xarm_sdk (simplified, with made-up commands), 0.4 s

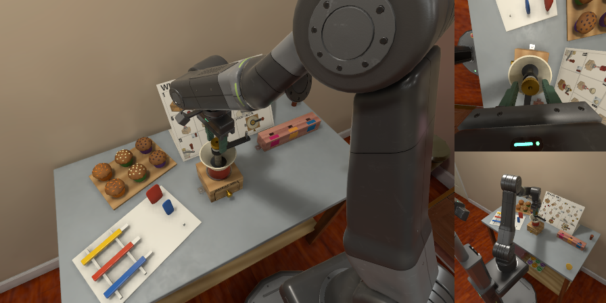R 551 146 226, 0 0 -100, 96 28 0, 50. Base. Camera 116 281 764, 58 -22 -79, -38 -93 -1
arm.set_servo_cartesian([551.0, 145.9, 226.2, 180.0, 0.1, 106.1])
arm.set_gripper_position(384)
base.move(0.0, 0.0, 0.0)

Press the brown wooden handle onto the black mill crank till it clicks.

arm.set_servo_cartesian([558.3, 132.2, 263.0, 180.0, 0.1, 107.1])
